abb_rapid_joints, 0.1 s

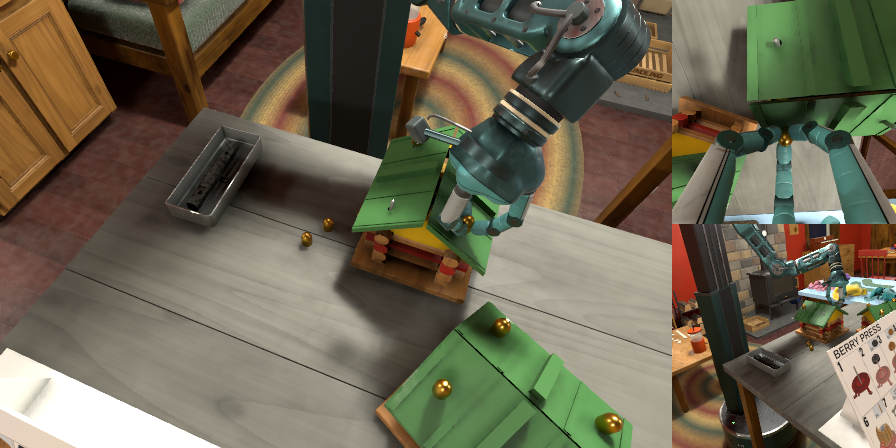R joints -16 25 83 -39 -96 -110, 527 60 148, 0 0 -100, -46 89 0, 10, tips 0 -12 151, 13 8 150, -11 6 151. Torso joints 790. Base. Camera 818 -150 590, -56 8 -82, 10 99 2
MoveAbsJ [-16.3,24.7,82.6,-39.2,-96.2,-109.6], vmax, fine, tool0;
g_MoveTo 10.0;
Set_thumb [0.0,-12.0,150.5];
Set_index [13.0,7.5,150.3];
Set_middle [-11.1,6.4,150.8];
Set_torso [790.1];
Set_base [0.0,0.0,0.0];

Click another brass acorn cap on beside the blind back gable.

MoveAbsJ [-16.2,25.1,77.6,-38.8,-93.2,-107.2], vmax, fine, tool0;
g_MoveTo 43.5;
Set_thumb [0.0,22.8,123.8];
Set_index [-29.0,-16.5,106.8];
Set_middle [30.8,-16.5,106.1];
Set_torso [789.0];
Set_base [-0.1,0.0,0.0];
